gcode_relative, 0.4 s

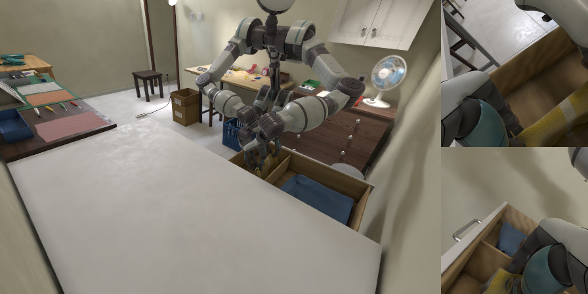R 556 367 123, 0 33 -95, 1 95 33, 5, tips 23 51 151, 30 76 154, 5 77 155. L 724 370 126, 1 33 -94, 0 94 33, 5, tips 22 -37 153, 28 -62 155, 5 -62 155. Base. Camera 1442 705 736, -65 -52 -55, -65 76 5

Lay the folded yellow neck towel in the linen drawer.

T1 G91 G1 X-0.4 Y-13.3 Z-18.6 A-4.4 B0.1 C-0.1 S0.0
T2 G91 G1 X0.0 Y-13.6 Z-18.1 A-3.9 B0.0 C0.1 S0.0
